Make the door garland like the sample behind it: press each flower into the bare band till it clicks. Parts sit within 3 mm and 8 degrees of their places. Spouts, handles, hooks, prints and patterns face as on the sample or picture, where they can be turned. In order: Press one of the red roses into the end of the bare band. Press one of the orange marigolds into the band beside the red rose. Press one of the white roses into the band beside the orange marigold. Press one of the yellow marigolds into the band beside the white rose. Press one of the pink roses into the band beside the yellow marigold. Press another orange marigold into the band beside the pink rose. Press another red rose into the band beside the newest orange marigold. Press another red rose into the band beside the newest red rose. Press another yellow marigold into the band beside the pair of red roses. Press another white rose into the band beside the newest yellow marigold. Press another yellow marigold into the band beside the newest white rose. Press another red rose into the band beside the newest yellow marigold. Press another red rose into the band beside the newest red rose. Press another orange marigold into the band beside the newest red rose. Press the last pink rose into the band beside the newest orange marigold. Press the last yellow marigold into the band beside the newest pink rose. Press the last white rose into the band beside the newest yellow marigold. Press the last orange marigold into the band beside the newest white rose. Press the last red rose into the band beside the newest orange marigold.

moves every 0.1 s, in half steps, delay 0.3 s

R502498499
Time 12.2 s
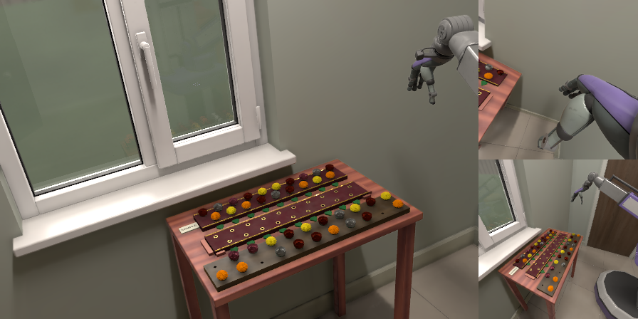C527 R618629567500600500482500598093t515490622i521603619m504605623r487605619l472601598e631590518

hold
Ri501500500r500493502l500498501
Ri502500500m501500500r500464501l501481507
Rm502500500r501442485l504457503
Rm502500500r503438464l509439482
Ri501500500r504460461l509451468
Rr503483471l507473470
Rl503492483
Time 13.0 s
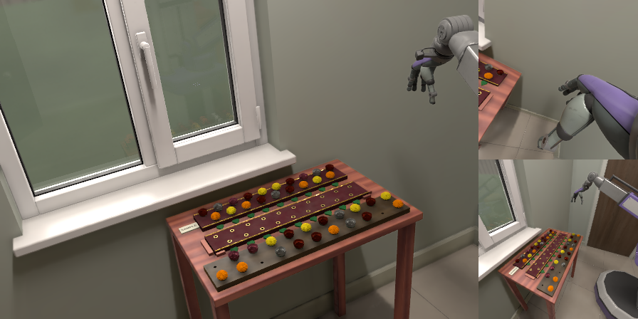C527 R618629567500600500482500598093t515490622i523603619m505605623r487559616l473572605e631590518

R501498497
R498502494500496500500t500504500i500497501m500496500r500499497l501499497
R492508490500492500500t500507500i500494502m500493500
R478520481500482500500t500510500i500491503m500490500r500500499l501500499
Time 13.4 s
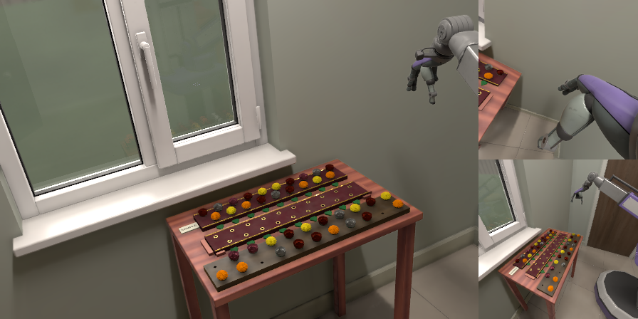C527 R618629567500600500482500598093t515490622i524603619m506605623r491532580l481533573e631590518

R463534471500468500500t500511500i500492502m500489500
R452546463501458502500t500511500i500491502m500489500
R442552456501450502500t500512500i500491501m500489500
R437558451500446500500t500510500i500490501m500489500
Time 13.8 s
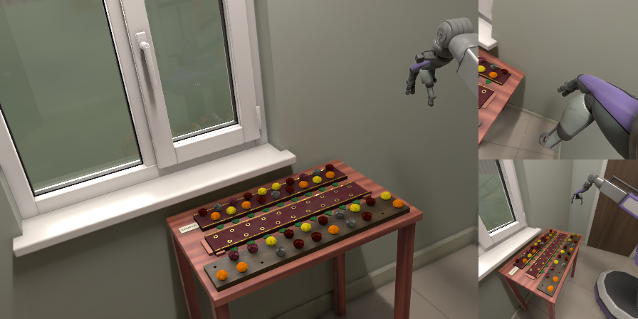C527 R615633565501600500473500596083t515498622i524596621m506597623r491531578l481532571e629594516

R434560450500446500500t500507500i500489500m500490500
R435560452498446501500t500506500i500495500m500495500
R434560450499444503500t500505500i500496500m500496500
R435560452499444503500t500499500i500497500m500496499r500500499
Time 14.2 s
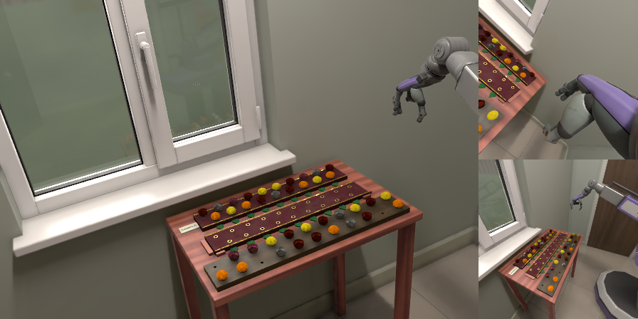C527 R603644556501600501441500581057t515511622i524585623m506583623r491532578l482532571e626604512

R436560449498444501500t501514497i499489499m500488497r500499496l501500497
R440556454498448501500t500498500i500499500m501500500r500500499l501500500
R446550459500454500500t499500500m500503501
R458538469501464502500t499495501
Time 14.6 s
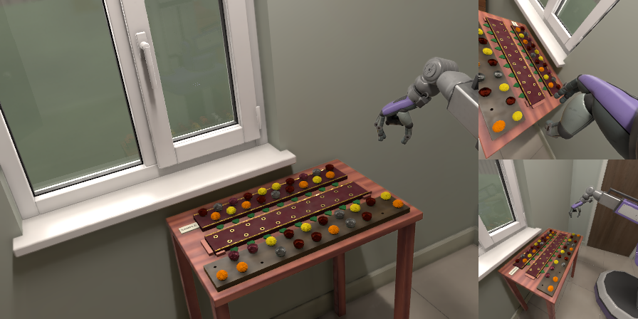C527 R589657546500600501415500553047t515516622i524579623m506577623r491532578l482532571e620615511

R473524478499476503500r500500501
R487512488498486501500m500501500
hold
hold
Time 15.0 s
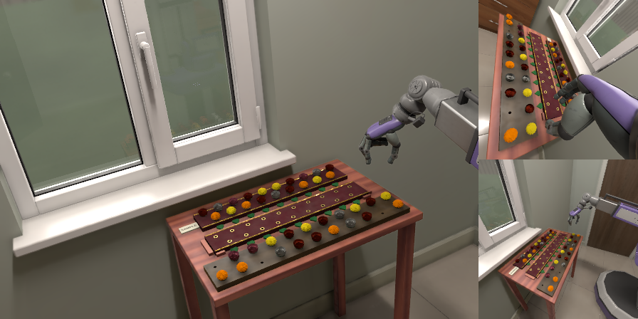C527 R579666539500600501403500525045t515517622i524578623m506578623r492532578l482532570e614622511

R502498499
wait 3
R504496499
hold
hold
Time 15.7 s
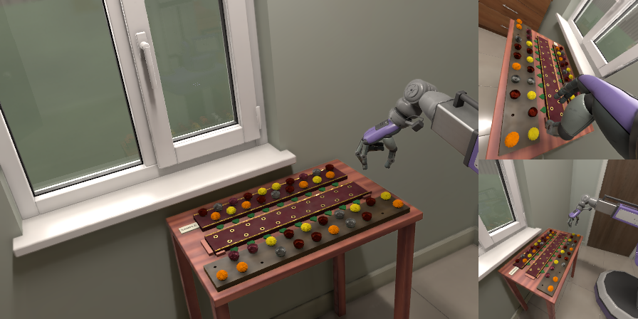C527 R578667538500600500402500521046t515517622i524578623m506578623r492531578l482532570e613622512

R501500497
R499508496
R496520495500496500500
R493542492500492500500
R488562490501490502500
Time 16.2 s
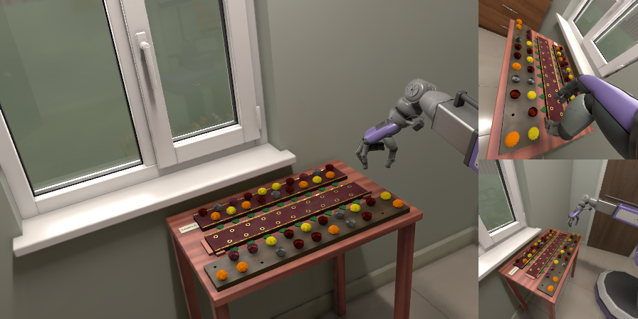C527 R578667537500600500402500521046t515517622i524578623m506578623r492531578l482532570e613623511

R485572489501488502500
R485570489500488500500
R489554489500492500500
R493532492500494500500
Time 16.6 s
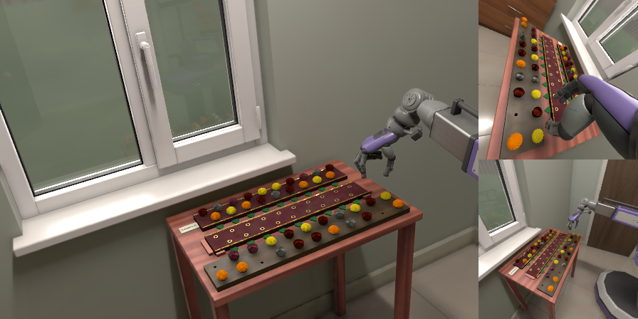C527 R576677536500600500401500516046t515517622i524578623m506578623r492531578l482532570e611632511

R499514496
hold
hold
hold
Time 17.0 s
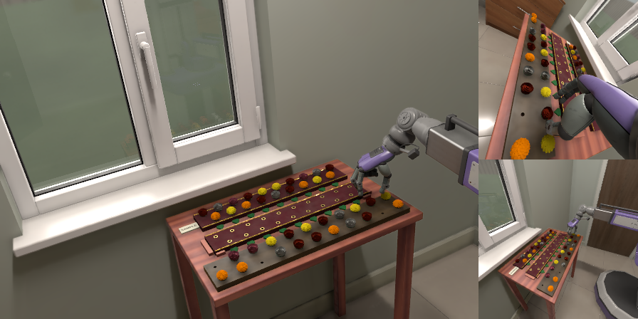C527 R573687534500600500401500510046t515517622i524578623m506578623r492531578l482532570e610639511

R501516497t500504500i500497500m500496500
R502534499t500507500i500493500m500493500
R500534500t500510500i500490500m500490500
R500524500t500511500i500489500m500489500
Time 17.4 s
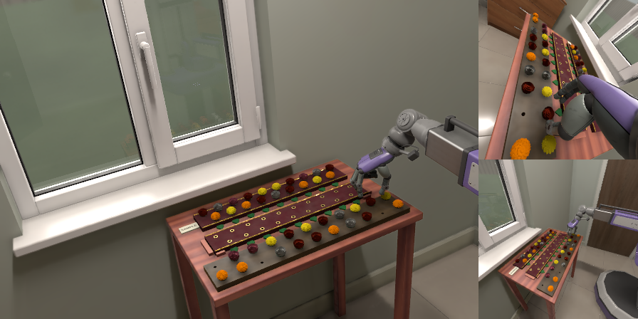C527 R573689534500600500400500510045t515518622i524578623m506578623r492531578l482532570e610640511

R501512497t500510500i500489500m500489500
R502504499t500502500i500494500m500495500
Rt501502499i500498500m500499499
R502502499t501509497i499496499m500496498r500499497l501500498
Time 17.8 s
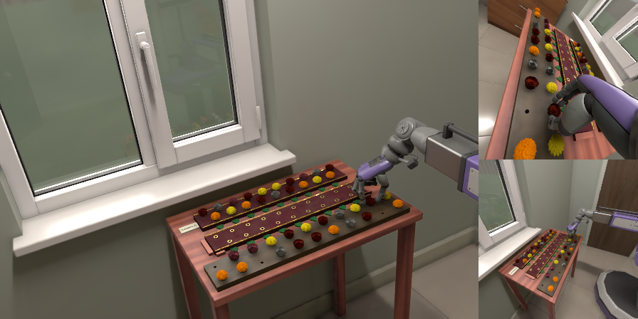C527 R573695534500600500400500510023t515528622i524566623m506566623r492531578l482532570e610645511

Rt502517494i499493498m500492496r500499496l501499496
R502498499t502518494i498491498m500491497r500499496l502499496
R502488499t502518494i498490498m500490496r500499496l502499496
R501474502r500499496l502500496
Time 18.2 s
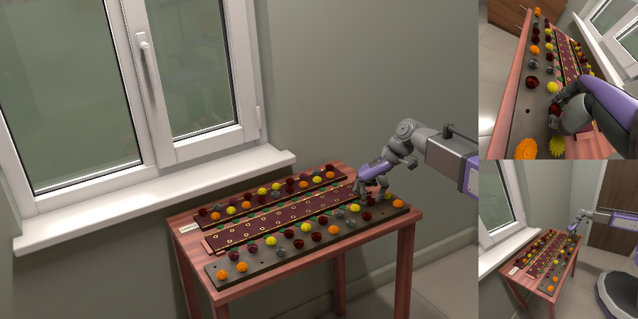C527 R573695534500600500400500510021t515529622i524565623m506565623r492531576l482532569e610645511

R500462506r500499496l501499496
R496456517r500499496l501499496
R490462540r500499496l500499496
R484474564i499491498r500499496
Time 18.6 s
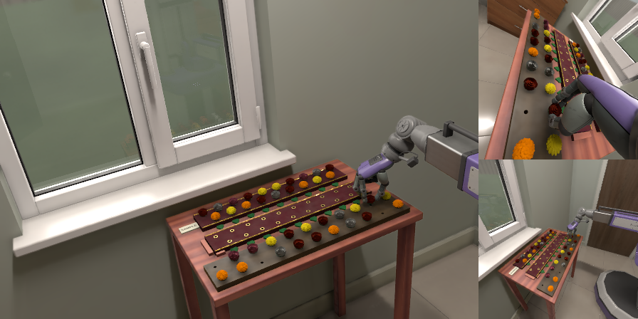C527 R573691535500600500400500510021t515529622i523564623m507565623r492530572l484531563e609642512

R478488583r500499496
R473494594r500499496l500501499
R475502591
R480508576
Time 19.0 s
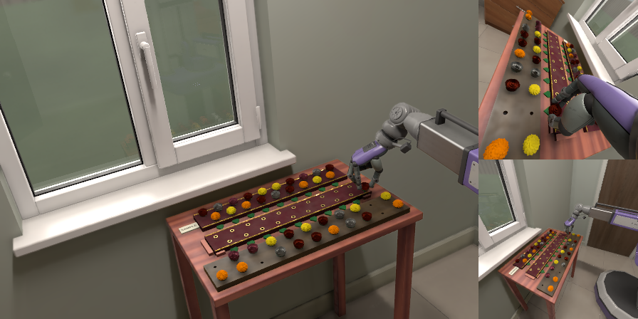C527 R570685546500600500400500510021t515529622i524564623m507565623r492528568l483530559e606637524

R487520550r500500497l501501499
R494528528
R498526511t502515495i499492498m499492497
R501516502t501512497i499494499m499493498r500501498
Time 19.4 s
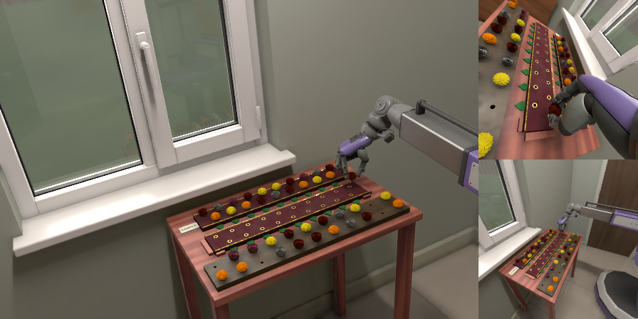C527 R565688562500600499400500510021t515529622i524564623m507565623r492528566l483531558e601639540

hold
hold
Rt501512496
hold
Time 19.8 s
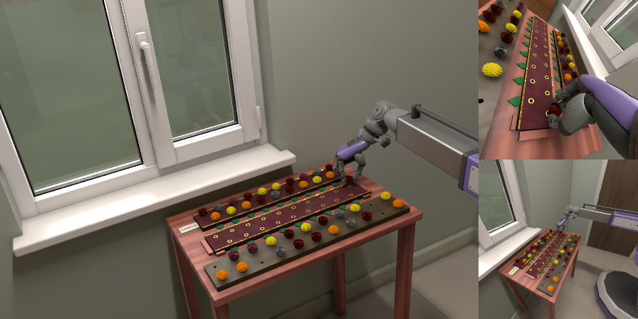C527 R564692564500600500400500510021t515529622i524565623m506565623r493528564l484531557e600642541

R502498499
Rt502516495i499493498m500492497
R504500499t502517495
R504502499i499492498
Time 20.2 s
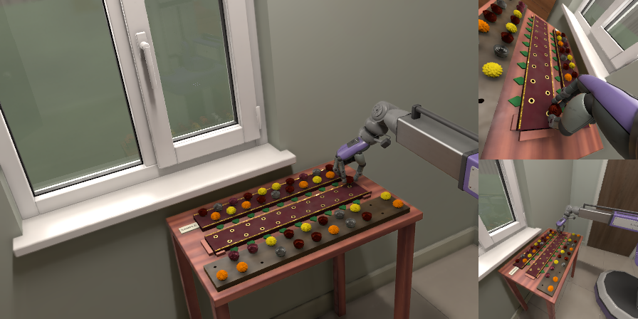C527 R564692564500600500400500510021t515528622i524564623m506565623r493529564l484531556e600642541

R502506499
R501506497t501516495
R501506497
R501506497
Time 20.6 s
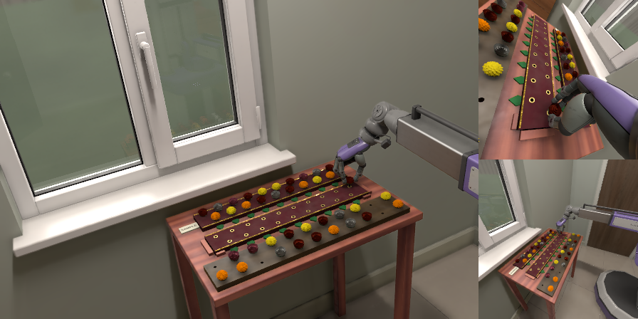C527 R564693564500600500400500510021t515529622i524564623m506565623r493529564l484531556e601643541

R502506499
R502506499
R502508499
R502508499t501517494i498491498m500491496
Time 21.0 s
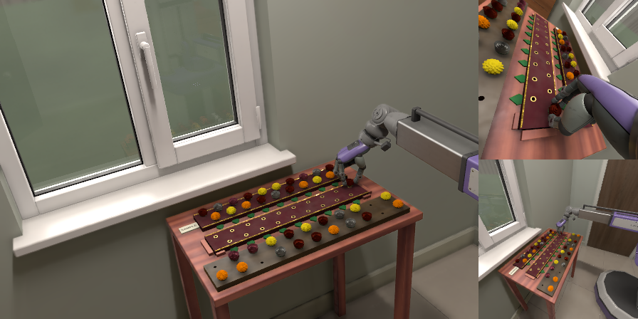C527 R564695564500600500400500510021t515529622i524564623m506565623r493529564l484531556e601645541

R502510499t502519493i498490498m499490496
Rt502521492i498489497m499488495
Rt502522492i498488497
R502498499
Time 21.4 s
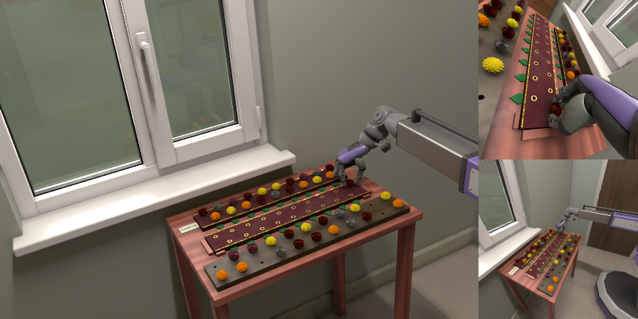C527 R564695564500600500400500510020t515529622i524564623m506565623r493529564l484531556e601646541

Ri498489497
hold
hold
hold
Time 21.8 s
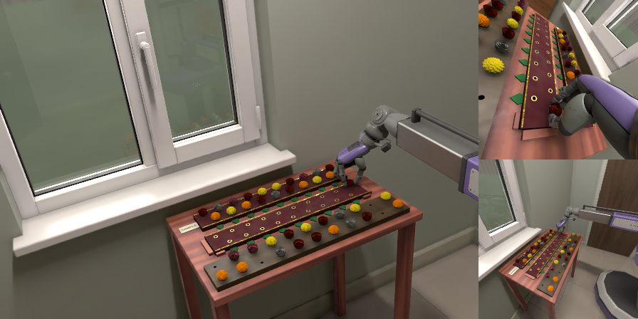C527 R564695564500600500400500510020t515529622i524563623m505564622r493529564l484531556e601645541

hold
R502502499t502525490i498487497m500487495
R502506499t503527489i498486496m500486494
R502508499
R502512499i497486496
hold
R502512499
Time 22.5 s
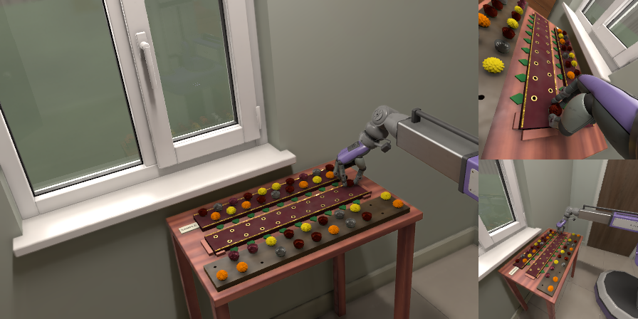C527 R564695564500600500400500510019t515529621i525563623m506564622r493529564l484531556e601645541

R500512500r499500498
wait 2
R500504500t501514496i499493499m500493498r500500499
R500498500t500501500i500501500m500501500r501500500
R502498499t500499500
R502496499i500501500
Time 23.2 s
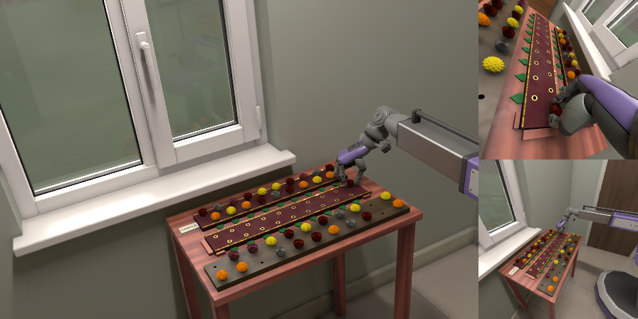C527 R564696564500600500400500510019t515529621i524563623m506564622r492528564l483531556e601646541

R502486499t500500499m500501500r499500500
R501476497t500499500i500502500
R505468492t500496500i500508500m500505500l500500501
R514466482t500493500i500511499m500508500r499501506l499500502
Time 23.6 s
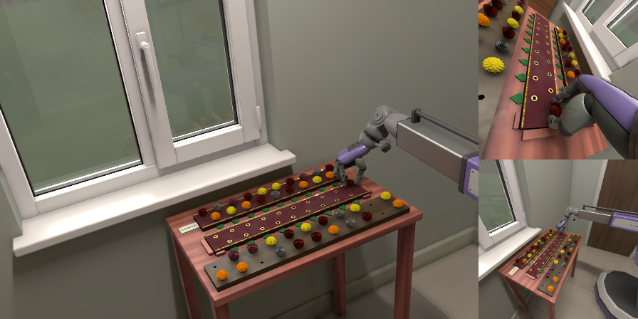C527 R564695564500600500400500510024t515527622i524565623m506566623r493528565l484531557e601645541

R531472463t500491500i500511499m500511500l499500508
R544478442l500499508
R559486424r500502508l500501509
R565494413l500501506
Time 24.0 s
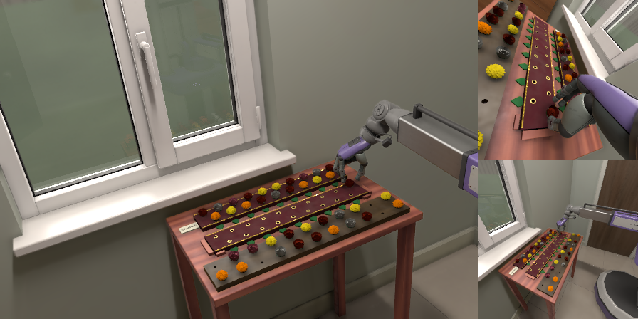C527 R566690562500600500400500510036t515522622i524574623m506572623r492529568l483531558e603640537

R570498407r500501503l500501505
R568500408r500501502
R562502416l500501502
R554504428l500501502
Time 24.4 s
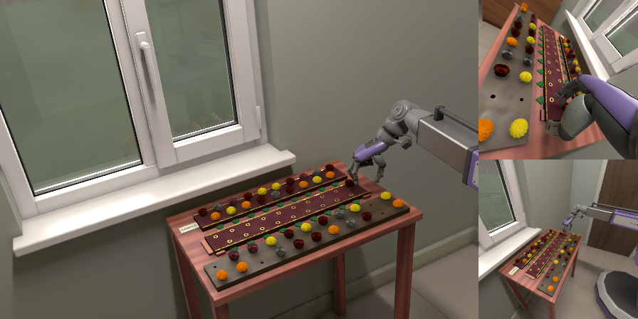C527 R578687546500600500401500510046t515517622i524578623m506578623r492531577l482531568e615639520

R537506452
R522508473
R511506489
hold
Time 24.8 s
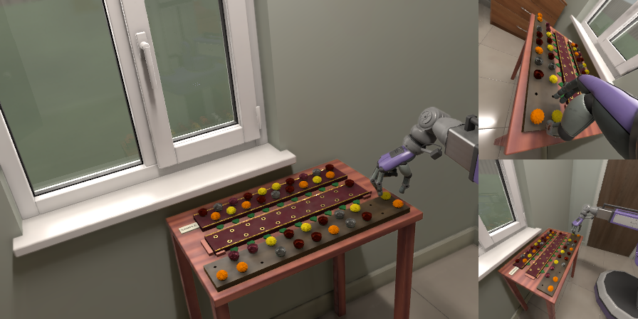C527 R590688530500600501401500510047t515517622i524578623m506578623r492532578l482532570e624640506

R502500499
hold
hold
R500512500t500503500i500497500m500497500
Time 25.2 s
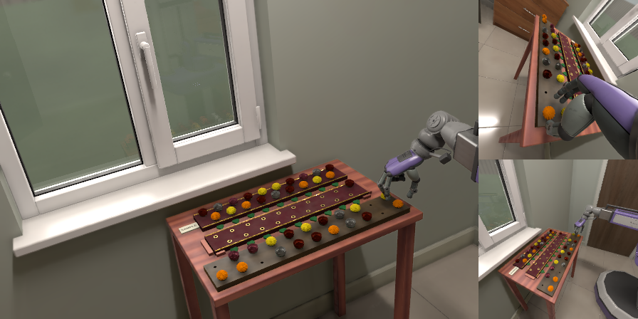C527 R591689528500600500400500510047t515517622i524578623m506578623r492532578l482532570e625641505

R499524498t500506500i500493500m500493500
R501528497t500509500i500490500m500490500
R502522499t500510500i500489500m500489500
R502512499t500510500i500491500m500489500
R502504499t500509500i500494500m500495500
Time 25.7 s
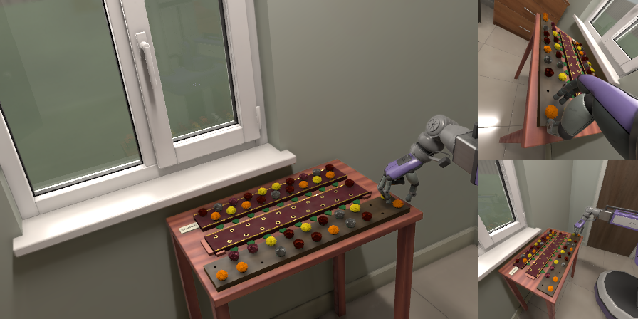C527 R591693528500600500400500510035t515522622i524572623m506572623r492532578l482532570e625644505

Rt500497500i500498500m501500500
Rt501505498i499499499m500497498r500499499
Rt502512496i498496499m500492497r500499496l501499497
R502498499t502518494i498493498m499490496l501499496
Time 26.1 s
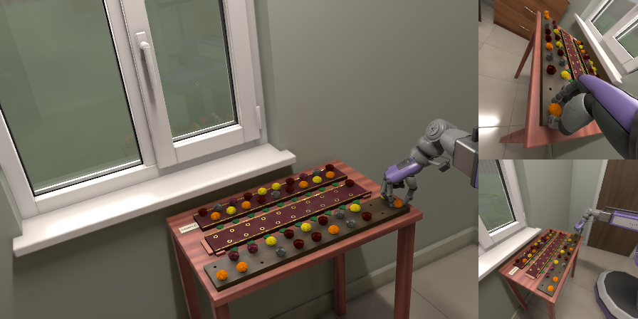C527 R591695528500600500400500510023t515528622i524565623m506566623r492532578l482532570e625645505

R502488499r500499496l502499496
R500474500i499491498r500499496l502500496
R495462504m500490497r500499496l501500496
R488456509r500499496l501499496
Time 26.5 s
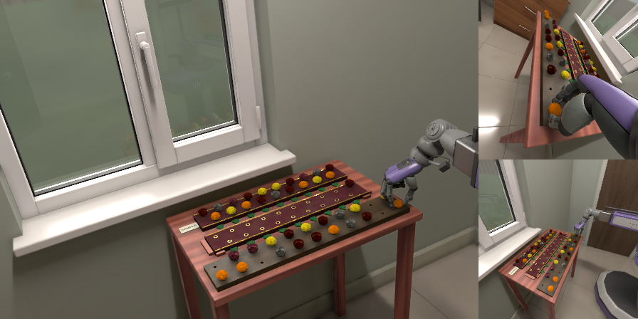C527 R591694528500600500400500510021t515529621i523565622m506565623r492531575l483531566e625645505

R472462523r500499496l500499496
R457476538i499492498r500499496l501500496
R442488550r500499496
R434494557t500516494r500499496
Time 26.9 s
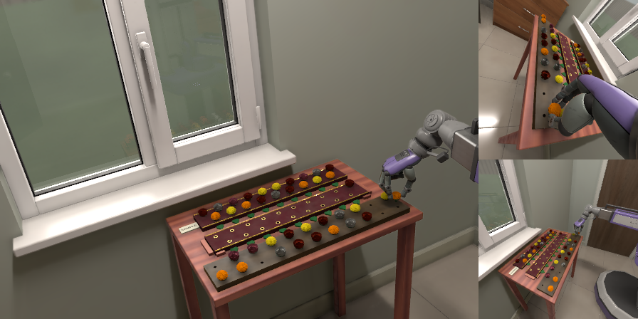C527 R589687530500600500401500510021t515529621i523565623m506564623r492529571l484530561e623639507

R429498561r500500496l500500498
R429498561
R436502552
R448508543r499500497
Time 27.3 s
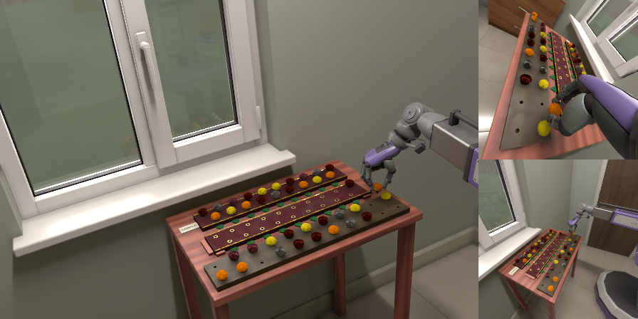C527 R575686542501600500400501510021t515529621i524564622m506564623r492528567l484531558e611637519

R465520531
R481528518
R494524507
R500514500
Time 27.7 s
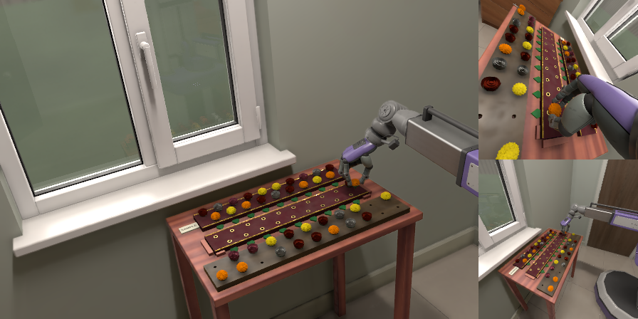C527 R564688551500600500400501510021t515529621i524564622m506564623r492528565l483531556e601639529

R501506497
hold
hold
hold
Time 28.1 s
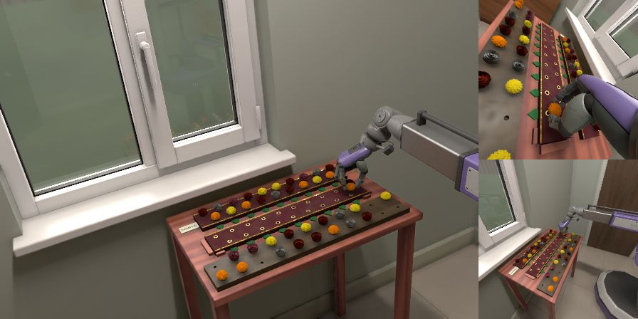C527 R563692552500600500400500510021t515529621i524564622m506564623r492528565l483530556e600642529

R504500499t501520493i499491498m500488495
Rt501521493i499490498
R502502499
R502504499
R502506499
R502506499
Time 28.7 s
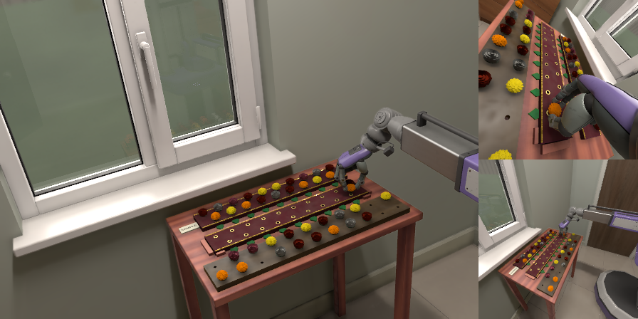C527 R563692552500600500400500510020t515529621i524564623m506564623r492528565l483530556e600643529

R502506499
R501506497
R501506497
R502508499
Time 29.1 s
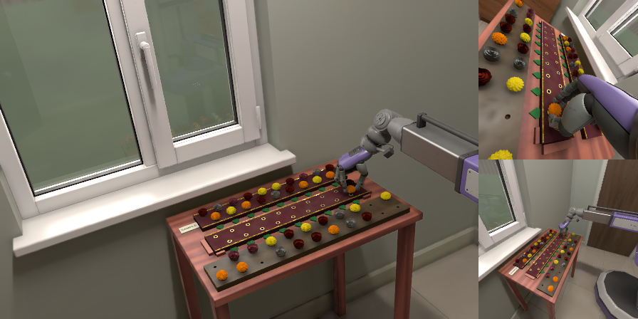C527 R563694552500600500400500510020t515529621i524564623m506564623r492528565l483530556e600644529

R502506499
R502506499
hold
R502506499
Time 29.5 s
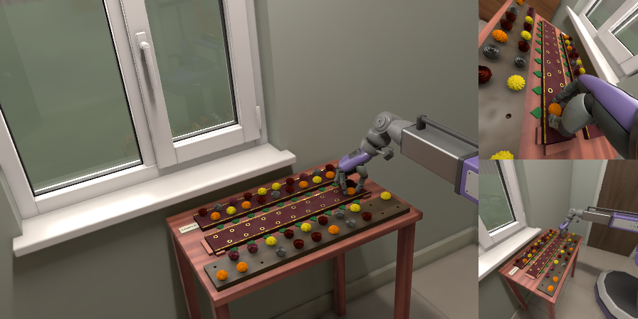C527 R563695552500600500400500510020t515529621i524564623m506564623r492528565l483530556e600646529

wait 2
Rt502525491i498489497m499486494
R502508499t502525490i498488497
Rt502526490
R502510499m500485494
R502508499
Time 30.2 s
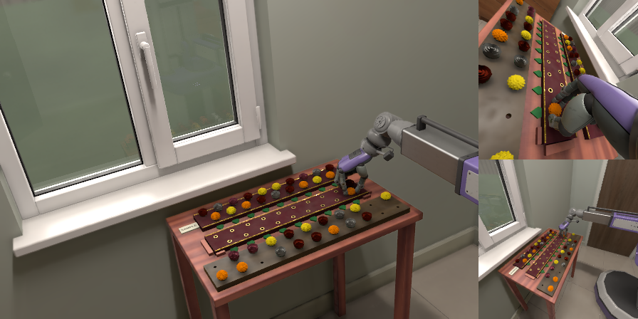C527 R563696552500600500400500510020t515529621i524564623m506564623r492528565l483530556e600646529

hold
hold
R502502499t501514496i499494499m499493497r500500499
R502498499t500501500i499500500m499500500r500500499
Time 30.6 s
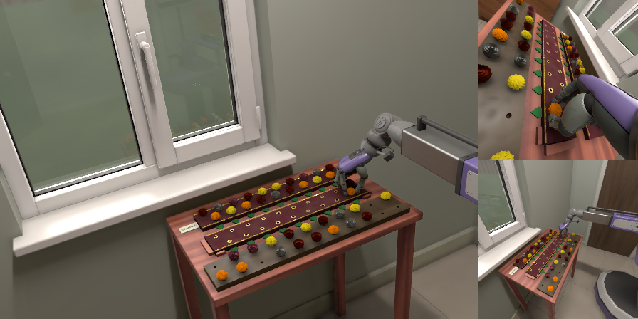C527 R563696552500600500401500510020t515529621i524563623m507564623r492528565l483530556e600646529

R502498499t500499500i500501500m500501500r499500500
R502496499r499500500
R504486499t500500499i500501500m501501500r500500499
R501476497t500499500r500500499
R498466490t500496500i500505500m500505500r501500500l500500501
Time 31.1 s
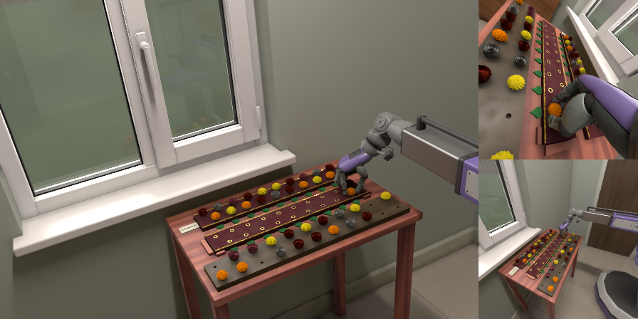C527 R563696552500600500400500510023t515527622i524565623m506565623r492528565l483530556e600646529

R493464481t500493500i500509499m500509499r500500503l499500505
R481470460t500491500i500511500m500511500r500502506l500499507
R470478437t500494500r499502507l500501509
R459488415l500501505
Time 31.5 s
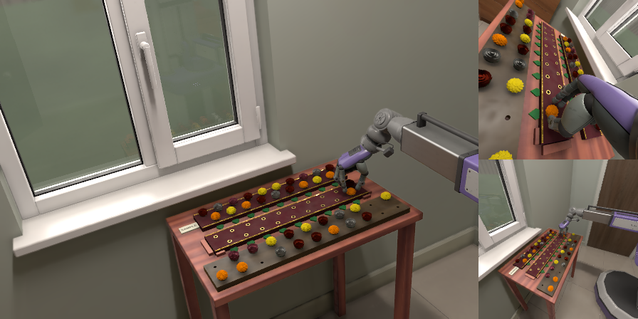C527 R562691551500600500400500510029t515525622i524568623m507568623r492528565l483530557e599641528

R454494406r500501503l500501503
R456500412r500501503l500501502
R463502424r500501503l500501502
R474506448r500501503l500501502
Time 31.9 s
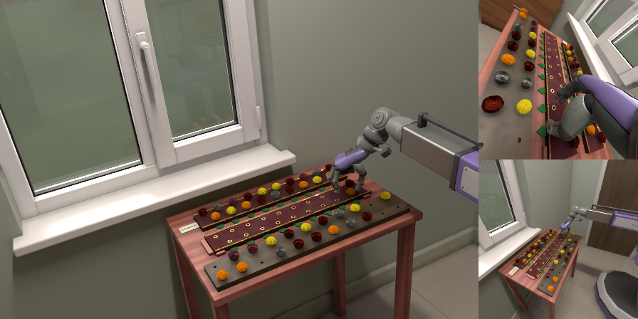C527 R555687537500600500401500510045t515518622i524577623m507578623r491530573l482531565e593639513

R485508467r500500503l500501505
hold
hold
R502498499
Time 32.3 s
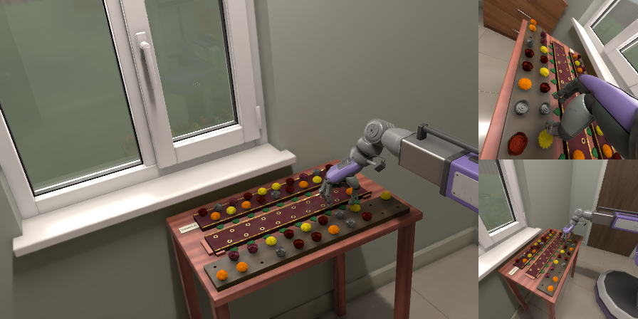C527 R548688524500600500401500510045t515517622i524577623m507578623r492531577l482532567e589640502

hold
hold
R500512500t500503500i499495500m500496500
R500524500t500507500i499492500m500492500
R500528500t500510500i500489500m500490500
